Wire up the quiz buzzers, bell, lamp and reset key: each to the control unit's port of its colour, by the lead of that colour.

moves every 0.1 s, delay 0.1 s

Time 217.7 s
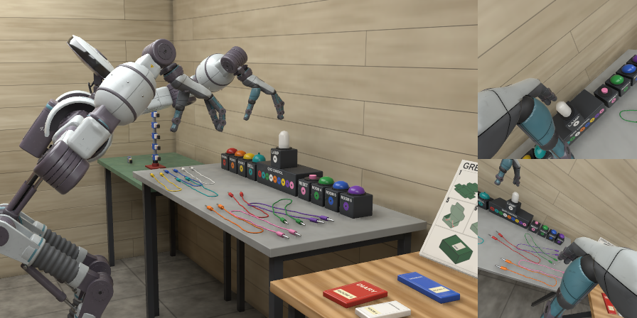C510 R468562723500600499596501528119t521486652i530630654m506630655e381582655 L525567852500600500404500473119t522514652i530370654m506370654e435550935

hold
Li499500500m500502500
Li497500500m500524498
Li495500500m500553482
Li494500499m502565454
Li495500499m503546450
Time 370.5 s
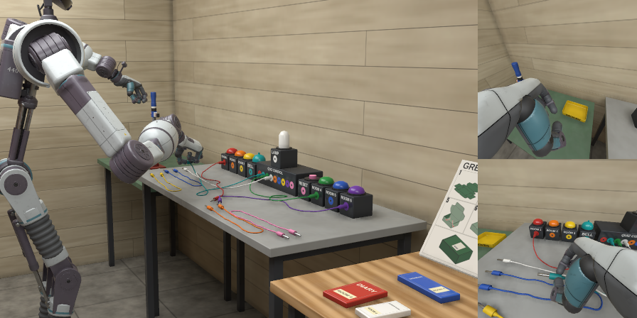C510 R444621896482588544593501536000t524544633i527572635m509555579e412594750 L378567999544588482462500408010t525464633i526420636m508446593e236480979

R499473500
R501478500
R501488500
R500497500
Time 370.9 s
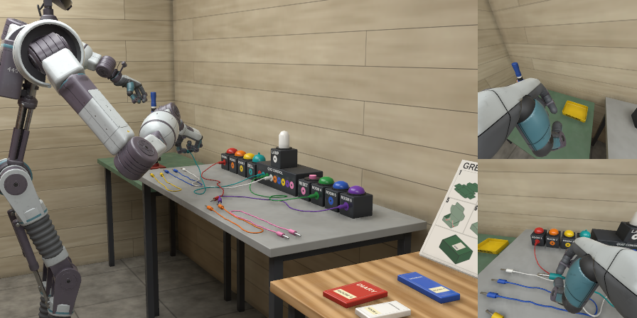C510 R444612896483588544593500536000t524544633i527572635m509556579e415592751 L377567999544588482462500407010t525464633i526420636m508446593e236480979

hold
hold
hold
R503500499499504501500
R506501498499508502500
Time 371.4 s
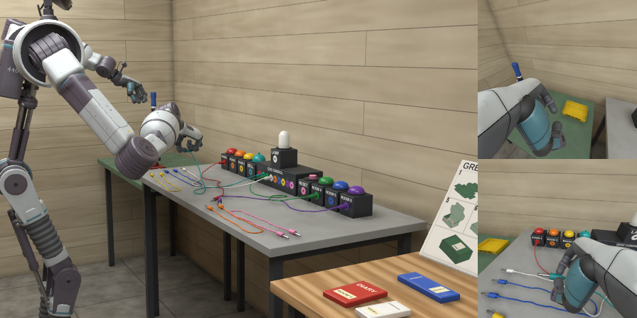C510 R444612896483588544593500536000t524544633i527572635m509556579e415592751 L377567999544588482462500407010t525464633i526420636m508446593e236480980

R510502498498512503500
R513503497498516504500
R515502497498518505500
R515503496498518505500t501505498i501494498e497507518
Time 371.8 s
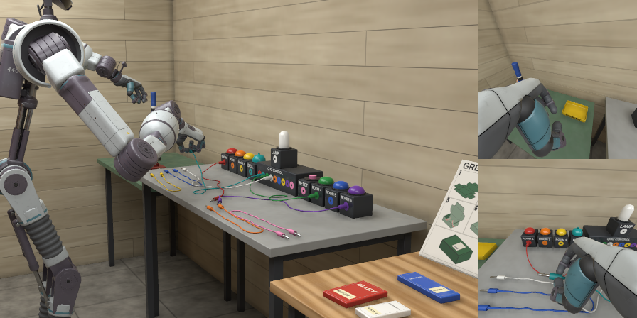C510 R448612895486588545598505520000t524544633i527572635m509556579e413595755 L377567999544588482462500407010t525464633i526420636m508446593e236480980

R515502496498518504500t501506497e498506518
R515502496498519505500t501507497i501493497e497506520
R515503496498519505500t501508496i501492496e496507521
R515503497499519505500t501509496e496507521
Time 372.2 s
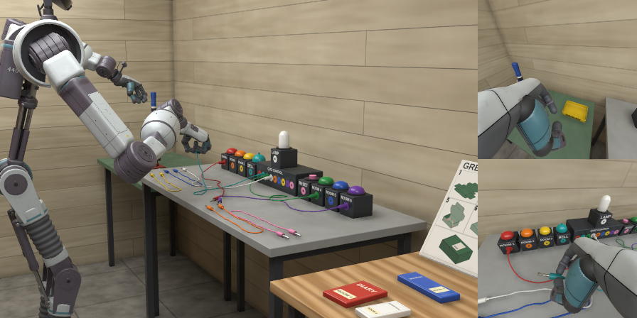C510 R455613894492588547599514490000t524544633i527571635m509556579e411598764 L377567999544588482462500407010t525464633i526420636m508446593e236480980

R515504497499519505500e496507521
R516504497500518505500e496506521
R516504497500518505500i502492496e496505520
R516505496500519505500e496505520
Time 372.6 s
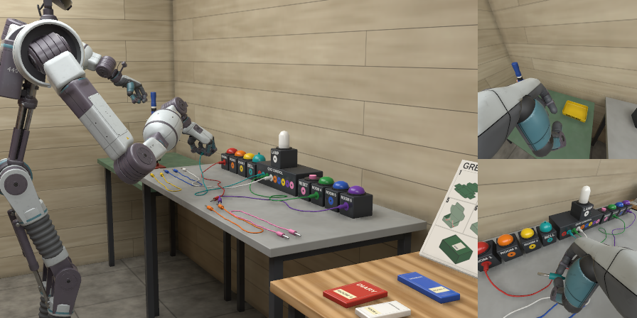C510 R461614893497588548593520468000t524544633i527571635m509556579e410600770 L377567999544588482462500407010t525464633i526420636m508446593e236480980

R515505497501519505500
R515506497501518505500
R515507497501518504500
R515507497502518504500
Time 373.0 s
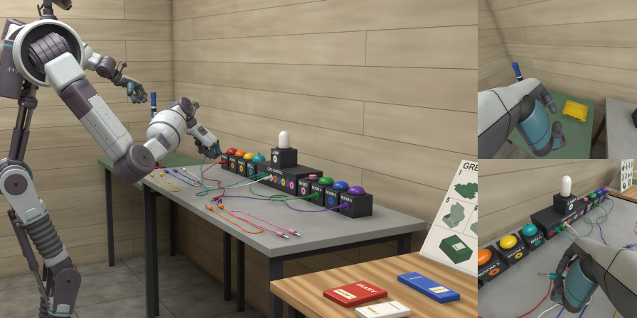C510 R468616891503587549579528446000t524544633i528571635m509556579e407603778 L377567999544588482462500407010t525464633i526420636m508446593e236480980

R514508496502518504500
R515508496502519504500e496502517
R515509497503519504500
R517509497503518503500
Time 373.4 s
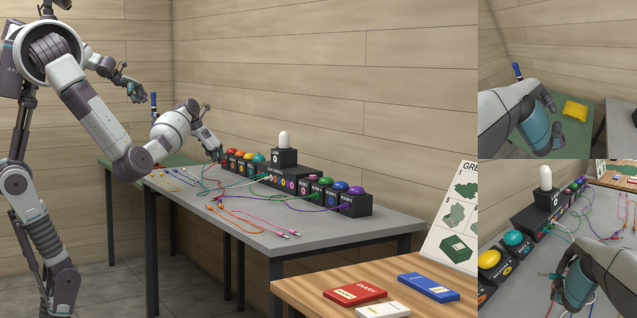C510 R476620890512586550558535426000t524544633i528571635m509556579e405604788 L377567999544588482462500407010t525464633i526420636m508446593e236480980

R517512498503518503500
R519513499503518503500e504496513
R522516502504517502500e511492509
R525518504503514501500e510492511
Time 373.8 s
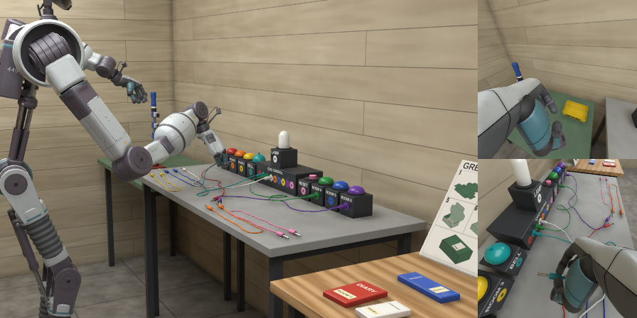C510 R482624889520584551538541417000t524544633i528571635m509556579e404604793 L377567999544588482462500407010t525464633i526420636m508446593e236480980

R524521507502509501500e506494515
R523519510
R519517510500501500500
R515515508
